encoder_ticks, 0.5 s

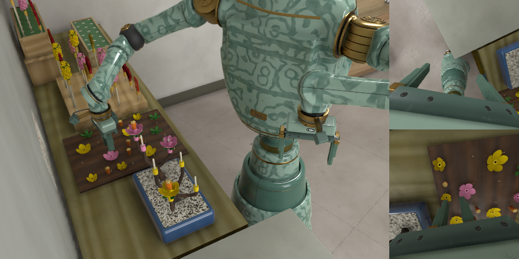R joints 47 59 -54 91 97 -99 75, 454 -395 109, 1 1 -100, -32 -95 -1, 26. L joints 107 60 -108 143 -122 97 -103, 294 222 261, 0 0 -100, 41 -91 0, 110. Torso joints 387. Base. Camera 1011 473 949, -59 -51 -63, -62 79 -6
2578,2719,1429,3087,3153,926,2903,26,3265,2733,821,3679,662,3155,876,110,387,0,0,2048

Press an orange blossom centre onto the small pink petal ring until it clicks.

2595,2601,1421,2911,3093,960,2806,26,3265,2733,821,3679,662,3155,876,110,388,0,0,2048
